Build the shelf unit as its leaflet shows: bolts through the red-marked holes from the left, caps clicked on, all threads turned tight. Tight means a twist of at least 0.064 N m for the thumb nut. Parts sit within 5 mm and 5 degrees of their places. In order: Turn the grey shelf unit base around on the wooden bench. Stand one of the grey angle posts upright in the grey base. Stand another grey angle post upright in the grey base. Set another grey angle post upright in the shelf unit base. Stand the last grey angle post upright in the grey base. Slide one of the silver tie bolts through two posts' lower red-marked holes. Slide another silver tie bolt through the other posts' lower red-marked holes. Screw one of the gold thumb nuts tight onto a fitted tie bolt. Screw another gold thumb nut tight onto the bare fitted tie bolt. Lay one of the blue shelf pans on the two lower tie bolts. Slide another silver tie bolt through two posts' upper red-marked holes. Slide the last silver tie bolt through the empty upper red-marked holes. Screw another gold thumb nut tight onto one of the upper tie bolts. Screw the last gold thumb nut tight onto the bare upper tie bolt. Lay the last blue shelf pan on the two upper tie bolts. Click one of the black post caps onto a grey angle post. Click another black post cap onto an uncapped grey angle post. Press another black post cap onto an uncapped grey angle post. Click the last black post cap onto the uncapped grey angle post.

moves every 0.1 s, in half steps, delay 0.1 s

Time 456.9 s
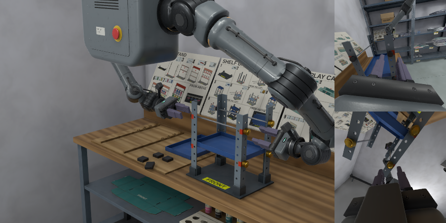C517 R576627605435500576444568452038e579565521 L518627672566500425429533438034e431558737

hold
hold
hold
L502506501500500509500
L507514504501496519500
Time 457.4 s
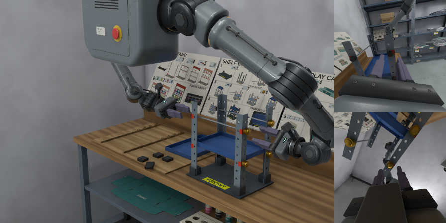C517 R576627604435500576444568452038e579565521 L518627672566502425428531438034e431558737

L520530513504486531500
L531550523504478543492
L539560529502470548500
L540564535499464549500
L539562537496462550500
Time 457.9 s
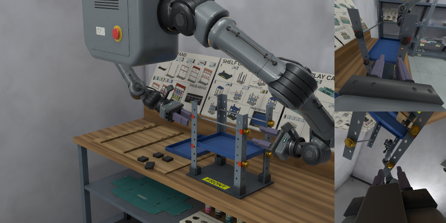C517 R576627605435500576444568452038e579565521 L525639677574527438435507425034e432557738

L538558540494460549500e524504501
L535554541493460548500
L531550539491462547500
L530546538489462546500
L528542542491460547500
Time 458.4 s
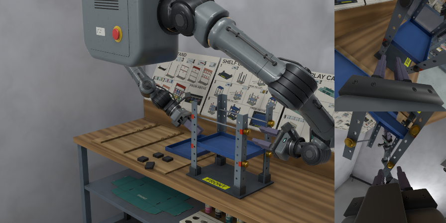C517 R576627605435500576444568452038e579565521 L535654688572558463470477407026e438558738

L524536540490460549500
L520534540490462549500
L518530539494462549500
L516526538496462550500
L513522539498464551500
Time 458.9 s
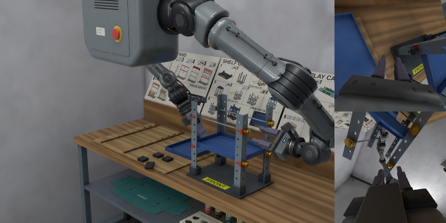C517 R576627605435500576444568452038e579565521 L541665700546587482524468409026e455558737

L509520539501464550500
L506516535505464550500
L502512530510466550500
L500514525512470542500
L498524517513474532500
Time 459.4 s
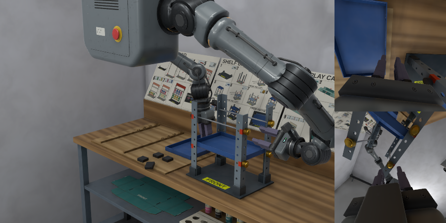C517 R576627605435500576444568452038e579565521 L543669710508600496563492422026e479558728

L496534507509486518500
L498538499
L498524499500500500500
L500508500
hold
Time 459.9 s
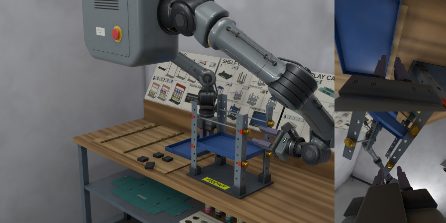C517 R576627604435500576444568452038e579565521 L542676711500600500568500427026e485562722

hold
L498512499
L498524499
L498530499
L500530500500498500500
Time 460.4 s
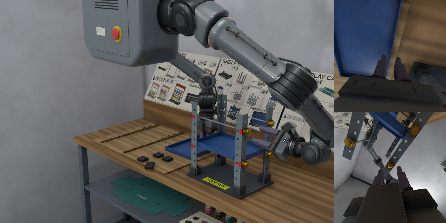C517 R576627605435500576444568452038e579565521 L542679711500600500568500426026e485563721

L499528502
L500522500
L500510500
hold
hold
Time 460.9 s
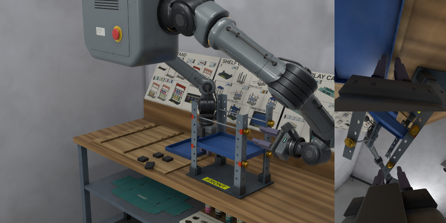C517 R576627605435500576444568452038e579565521 L542685711500600500568500427026e486567718

L500502500500500500474
hold
L500500500
hold
hold
hold
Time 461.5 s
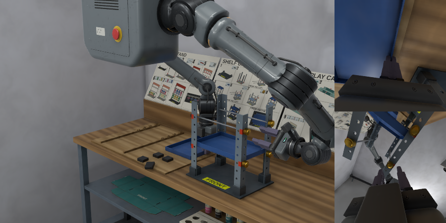C517 R576627605435500576444568452038e579565521 L542685711500600500568500427003e486567718

hold
hold
L500482500
L500464500e495474522
L499440502502502501500
L497422496502508501500
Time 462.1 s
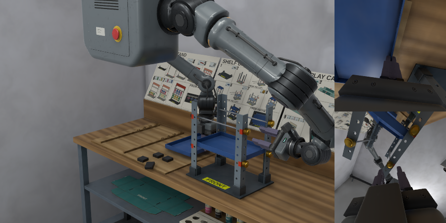C517 R576627604435500576444568452038e579565521 L542678710500600500568500427003e485562722

L487416486502526501500
L476414476502548501500
L476408472500558500500
L482402475499558502500
L488400480501558503500
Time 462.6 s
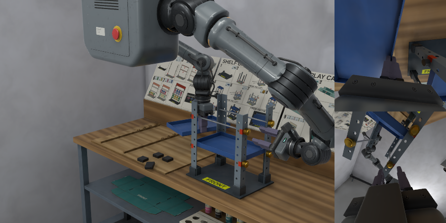C517 R576627604435500576444568452038e579565521 L537653704501600499532499405003e479547733

L494400486502560501500
L498400490502560501500e501428514
L505404496502558501500e504430509
L511416501500556500500e504440505
L513432505500552500500
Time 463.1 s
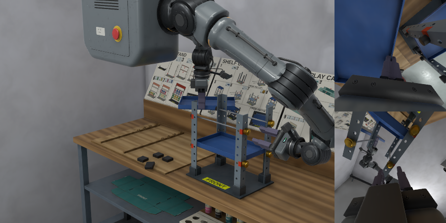C517 R576627604435500576444568452038e579565521 L536629702500600500481500402003e479532736

L511456506502538501500
L505478503502524501500
L502492501
L502496501501502498500
L502498501
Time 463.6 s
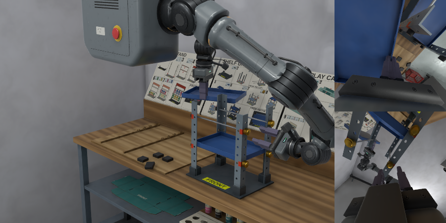C517 R576627604435500576444568452038e579565521 L538621703499600499456499410003e480524736

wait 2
L502498501504500497500
R500496500 L502494501
R500484500e502480496 L500482500e500482500
R500468500e503464499 L500468500e500466500
R502456501e501456498 L502454501e500454500
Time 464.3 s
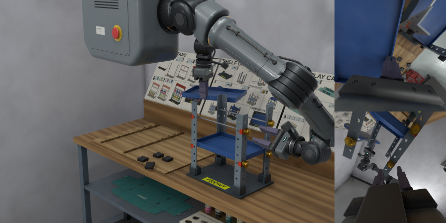C517 R576625604435500576444568452038e579563521 L538619702500600500456500410003e480523736

R500450500e497456494 L502446501e499452502
R500452500e498456495 L502450501e497454501
R500458500e501458498 L501456503e500456500
R499460502e500460500 L499460502e500458500
R500458500e500460500 L500456500e500458500
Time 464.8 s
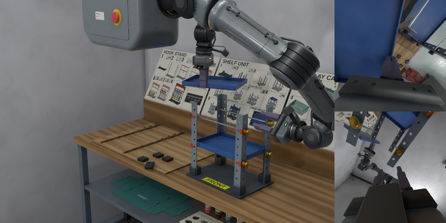C517 R576611604435500576444568452038e579548520 L538605703500600500456500410003e480508736

R500460500e502460501 L500458500e500460500
R500470500e503464506 L502468501e500464500
R500484500e504476509 L501484503e503478499
L500494500
hold
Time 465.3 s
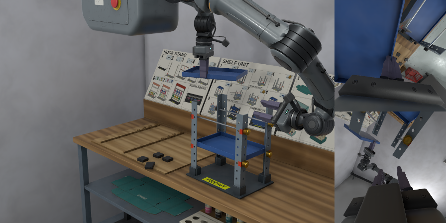C517 R576603604435500576444568452038e579541521 L538598703500600500456500410003e480501736

hold
hold
hold
B496499494
B487497481
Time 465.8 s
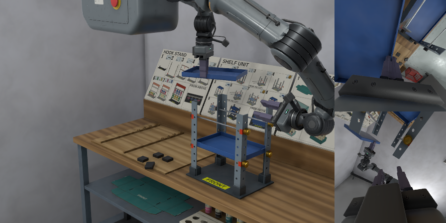C517 R576603604435500576444568452038e579541521 L538598702500600500456500410003e480501736

B476494466
B466491452
B458489441
B454488435
B453488433
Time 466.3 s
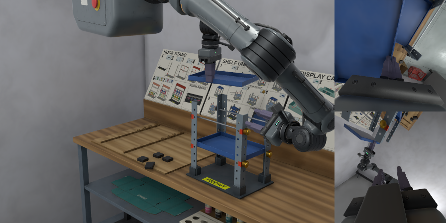C517 R563603573448500586437568462038e556541494 L543597676500600500441500419003e489501722

B455489436
B460491443
B468492454
B478494468
B489497483
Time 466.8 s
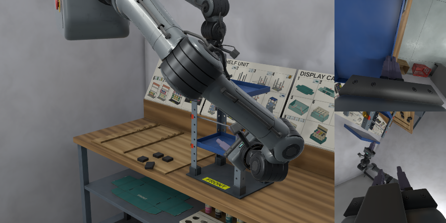C517 R538603535469500595430568477038e509541457 L541598640500600500425500434003e501501694

hold
hold
hold
hold
R500500500
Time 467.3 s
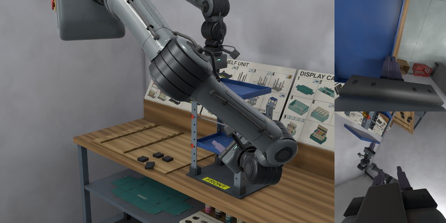C517 R537603535470500595430568478038e507541456 L541598640500600500424500435003e501501694

L502498501
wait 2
L502500501496500498500
L504504502490498497500
L504506502486498497500
L504506502486498497500
L504506502488498496500
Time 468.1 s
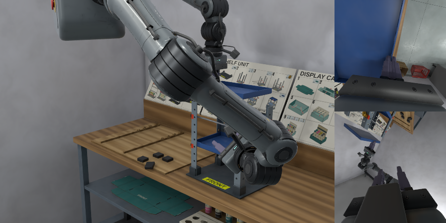C517 R537603534470500595430568478038e507541456 L542599640501600492425495434003e497503698

L504504502490498497500
L502506501494500499500
L502512501
L501516498
L502518501
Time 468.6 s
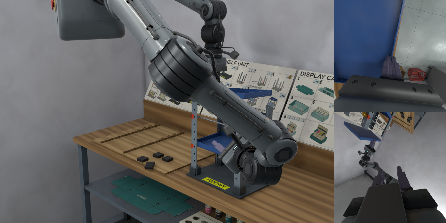C517 R537603534470500595430568478038e507541456 L542601640502599485425491434003e495505700

L504516505
L505514507
L504516505
L502518501
L492516498
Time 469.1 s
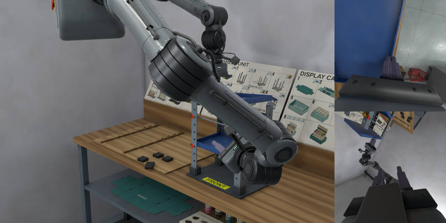C517 R537603534470500595430568478038e507541456 L543607641502599485425491434003e496508699

L486512497499500497500
L488514498
L498518499
L505516503
L509514505
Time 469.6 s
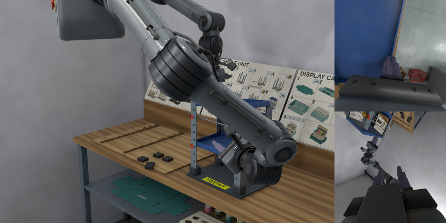C517 R537603534470500595430568478038e507541456 L541611640502599485425491434003e495511699

L504516505
L502518501503500499500
L502514501507500499500
L503510499513500498500
L501510498514500499500
